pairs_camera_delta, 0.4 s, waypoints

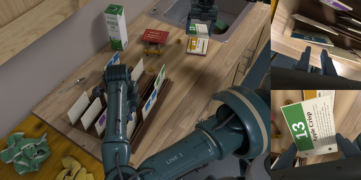R 282 -259 1160, -4 73 68, 100 9 -3, 89. L -16 80 890, 16 58 80, 31 -80 51, 24. Base. Camera 878, -8 -64 -76

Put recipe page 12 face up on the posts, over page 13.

R: position x=+12 y=-11 z=+33 rotation rx=+6.3 ry=+12.5 rz=+3.5 grip=-6 | L: position x=-15 y=+27 z=-3 rotation rx=-6.4 ry=-14.4 rz=-11.1 | base forward=+0 left=+0 turn_left=+0.0
